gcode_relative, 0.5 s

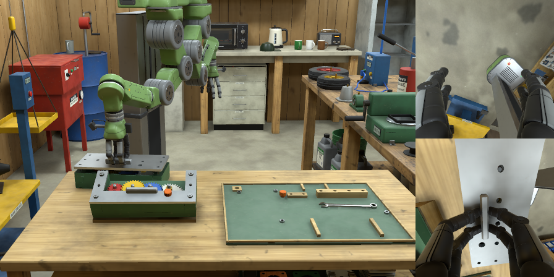R 32 -534 958, -2 11 -99, -17 98 11, 7, tips 18 -11 145, 18 11 146, -18 11 146, -18 -12 145. L 69 466 979, 0 0 -100, 66 -76 0, 126, tips 18 74 147, 18 -74 147, -18 -74 147, -18 74 147. Base. Camera 718 -1827 1498, -27 91 -31, 96 28 0

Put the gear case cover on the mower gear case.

T1 G91 G1 X0.7 Y0.2 Z-11.8 A0.0 B0.0 C0.0 S0.0
